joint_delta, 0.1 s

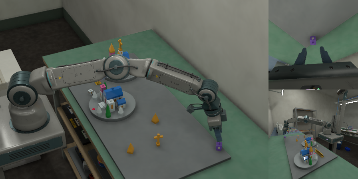R joints 20 72 -37 39 39 59 -9, 736 -390 917, 25 -17 -95, 57 82 0, 41. Torso joints 542. Base. Camera -89 -1307 2052, 35 71 -61, 90 -44 0

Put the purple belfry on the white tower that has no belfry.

R508519507485502487494500 B500500500
